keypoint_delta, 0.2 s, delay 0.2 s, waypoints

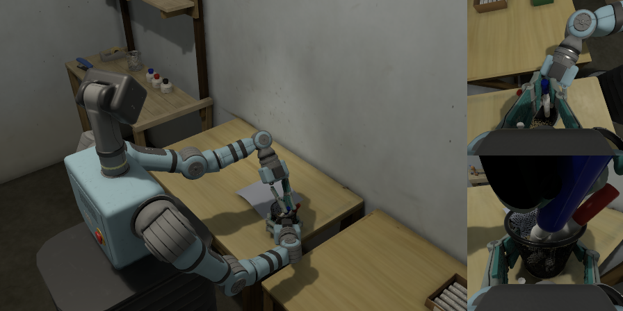R 139 1097 1154, -1 34 94, 100 0 1, 86. L 143 987 1102, 34 78 -52, -88 7 -47, 14. Camera 1139, -2 58 82, 100 3 0

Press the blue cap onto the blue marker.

R500502500510500501490501500 L490505520512499506488501493
